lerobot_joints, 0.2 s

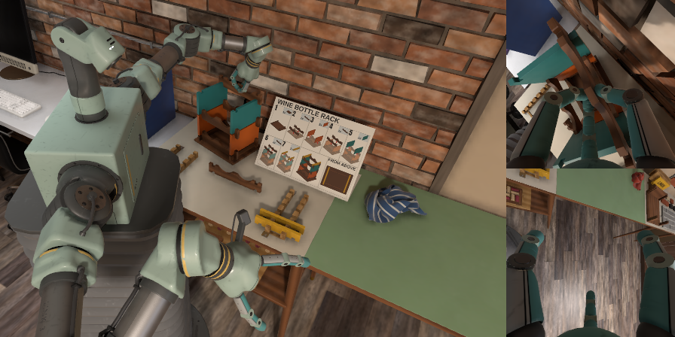R joints 52 82 -24 141 113 -92 137, 408 -306 397, 61 26 -75, 56 -81 18, 142, tips 0 -82 147, 71 41 147, -71 41 147. L joints 115 73 -127 67 -140 118 -3, 368 709 270, -30 34 -89, 72 69 2, 6, tips 0 15 145, 5 -7 142, -6 -7 142. Torso joints 497. Base. Camera 323 -710 1020, 7 76 -64, 100 -4 6
{"right_j1.pos": 52.5, "right_j2.pos": 81.6, "right_j3.pos": -24.3, "right_j4.pos": 141.2, "right_j5.pos": 112.8, "right_j6.pos": -92.2, "right_j7.pos": 137.0, "right_grip.pos": 100, "right_thumb_x.pos": 0.0, "right_thumb_y.pos": -81.8, "right_thumb_z.pos": 146.7, "right_index_x.pos": 70.7, "right_index_y.pos": 40.8, "right_index_z.pos": 146.7, "right_middle_x.pos": -70.7, "right_middle_y.pos": 40.8, "right_middle_z.pos": 146.7, "left_j1.pos": 114.8, "left_j2.pos": 72.7, "left_j3.pos": -126.7, "left_j4.pos": 67.3, "left_j5.pos": -140.2, "left_j6.pos": 117.5, "left_j7.pos": -3.5, "left_grip.pos": 4, "left_thumb_x.pos": 0.0, "left_thumb_y.pos": 14.8, "left_thumb_z.pos": 145.4, "left_index_x.pos": 4.7, "left_index_y.pos": -7.4, "left_index_z.pos": 142.2, "left_middle_x.pos": -5.8, "left_middle_y.pos": -7.3, "left_middle_z.pos": 142.1, "t1.pos": 496.8, "forward.pos": 0.0, "left.pos": 0.0, "turn_left.pos": 0.0}

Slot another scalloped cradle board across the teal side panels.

{"right_j1.pos": 52.5, "right_j2.pos": 81.6, "right_j3.pos": -24.3, "right_j4.pos": 141.2, "right_j5.pos": 112.8, "right_j6.pos": -92.3, "right_j7.pos": 137.1, "right_grip.pos": 100, "right_thumb_x.pos": 0.0, "right_thumb_y.pos": -81.8, "right_thumb_z.pos": 146.7, "right_index_x.pos": 70.7, "right_index_y.pos": 40.8, "right_index_z.pos": 146.8, "right_middle_x.pos": -70.7, "right_middle_y.pos": 40.8, "right_middle_z.pos": 146.8, "left_j1.pos": 114.7, "left_j2.pos": 72.7, "left_j3.pos": -126.7, "left_j4.pos": 67.3, "left_j5.pos": -140.2, "left_j6.pos": 117.5, "left_j7.pos": -3.5, "left_grip.pos": 0, "left_thumb_x.pos": 0.0, "left_thumb_y.pos": 15.8, "left_thumb_z.pos": 145.4, "left_index_x.pos": 7.7, "left_index_y.pos": -7.4, "left_index_z.pos": 142.2, "left_middle_x.pos": -8.8, "left_middle_y.pos": -7.2, "left_middle_z.pos": 142.1, "t1.pos": 496.8, "forward.pos": 0.1, "left.pos": 0.0, "turn_left.pos": 0.0}
